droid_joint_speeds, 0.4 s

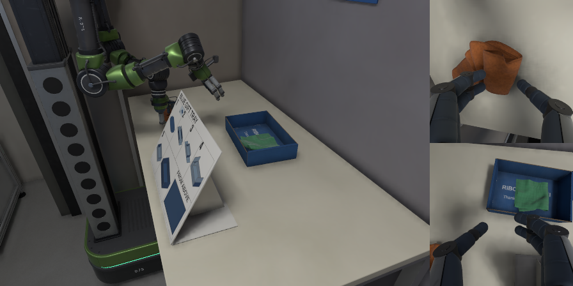R joints 15 -12 123 44 -99 66, 462 -224 201, 50 0 -87, 16 -98 9, 42, tips 0 -30 145, 12 29 147, -12 29 146. L joints -61 -2 93 9 -86 118, 284 -56 50, 26 42 -87, -47 -73 -49, 50, tips 0 34 145, 12 -33 146, -12 -33 146. Torso joints 748. Base. Camera 156 -1223 625, 24 81 -53, 95 -30 -4

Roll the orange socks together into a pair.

[0.00, 0.00, 0.00, 0.00, 0.00, 0.00, 0.66, 0.000, 0.000, 0.000, 0.000, 0.000, 0.000, 0.000, 0.000, 0.000, 0.23, -0.11, 0.13, 0.34, 0.07, -0.26, 0.60, 0.000, 0.000, 0.000, 0.000, 0.000, 0.000, 0.000, 0.000, 0.000, 0.000, 0.000, 0.000, 0.000]
